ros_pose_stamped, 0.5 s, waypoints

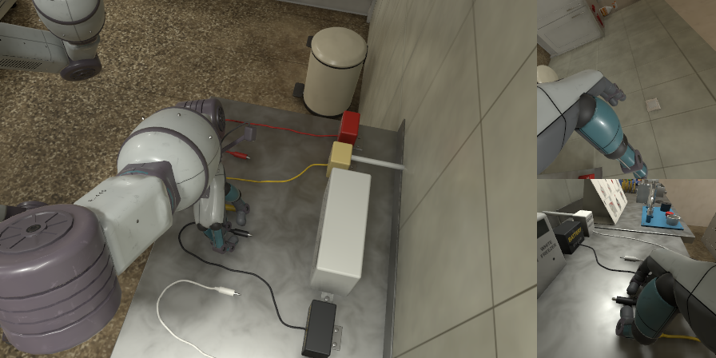R 744 -143 1, 42 -21 -88, -45 -89 0, 12, tips 24 35 133, 26 81 135, 8 54 93. L 687 302 388, 89 -43 17, -46 -87 19, 119, tips 21 13 152, 30 -130 154, 6 -130 154. Camera 729 -507 823, 10 51 -85, 99 -12 4
right_pose: {position: {x: 0.7437, y: -0.1430, z: 0.0012}, orientation: {x: 0.944, y: -0.224, z: 0.233, w: 0.056}}
right_gripper: {position: 0.0122}
right_thumb: {thumb_x: 0.0240, thumb_y: 0.0351, thumb_z: 0.1330}
right_index: {index_x: 0.0260, index_y: 0.0811, index_z: 0.1349}
right_middle: {middle_x: 0.0081, middle_y: 0.0543, middle_z: 0.0929}
left_pose: {position: {x: 0.6872, y: 0.3016, z: 0.3875}, orientation: {x: 0.637, y: -0.084, z: 0.726, w: 0.243}}
left_gripper: {position: 0.1190}
left_thumb: {thumb_x: 0.0213, thumb_y: 0.0135, thumb_z: 0.1519}
left_index: {index_x: 0.0299, index_y: -0.1296, index_z: 0.1536}
left_middle: {middle_x: 0.0058, middle_y: -0.1301, middle_z: 0.1545}

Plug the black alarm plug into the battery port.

right_pose: {position: {x: 0.7441, y: -0.1428, z: -0.0027}, orientation: {x: 0.945, y: -0.224, z: 0.233, w: 0.056}}
right_gripper: {position: 0.0126}
right_thumb: {thumb_x: 0.0240, thumb_y: 0.0357, thumb_z: 0.1335}
right_index: {index_x: 0.0257, index_y: 0.0814, index_z: 0.1346}
right_middle: {middle_x: 0.0081, middle_y: 0.0543, middle_z: 0.0928}
left_pose: {position: {x: 0.6875, y: 0.3016, z: 0.3874}, orientation: {x: 0.637, y: -0.084, z: 0.726, w: 0.243}}
